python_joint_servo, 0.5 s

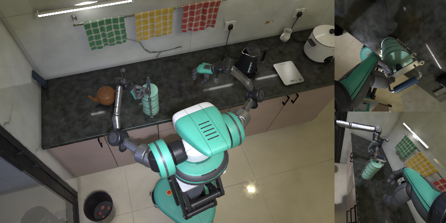R joints 76 61 -20 124 97 -95 21, 369 -185 1280, 14 11 -98, 76 62 17, 36, tips 15 21 124, 24 72 125, 6 72 125, -10 40 66, -21 39 59. L joints 72 34 -44 78 97 -102 117, 523 86 1124, -24 -92 -30, -11 -28 95, 0, tips 15 -39 124, 22 -53 124, 8 -53 124, -10 -43 56, -22 -42 50. Torso joints 298. Base. Camera -447 374 2518, 48 -21 -85, -41 -91 -1
right.servo_j([1.329, 1.070, -0.353, 2.172, 1.686, -1.662, 0.361])
right.gripper.move(0.036)
right.move_thumb(0.015, 0.021, 0.124)
right.move_index(0.024, 0.072, 0.125)
right.move_middle(0.006, 0.072, 0.125)
right.move_ring(-0.010, 0.040, 0.066)
right.move_little(-0.021, 0.039, 0.059)
left.servo_j([1.262, 0.595, -0.766, 1.369, 1.699, -1.784, 2.038])
left.gripper.move(0.000)
left.move_thumb(0.015, -0.039, 0.124)
left.move_index(0.022, -0.053, 0.124)
left.move_middle(0.008, -0.053, 0.124)
left.move_ring(-0.010, -0.043, 0.056)
left.move_little(-0.022, -0.042, 0.050)
torso.move(0.298)
base.move(0.000, 0.000, 0.000)

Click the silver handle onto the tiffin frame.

right.gripper.move(0.037)
left.servo_j([1.276, 0.588, -0.768, 1.365, 1.698, -1.797, 2.051])
left.move_thumb(0.018, -0.068, 0.112)
left.move_index(0.021, -0.042, 0.119)
left.move_middle(0.006, -0.043, 0.118)
left.move_ring(-0.010, -0.043, 0.055)
left.move_little(-0.021, -0.041, 0.051)
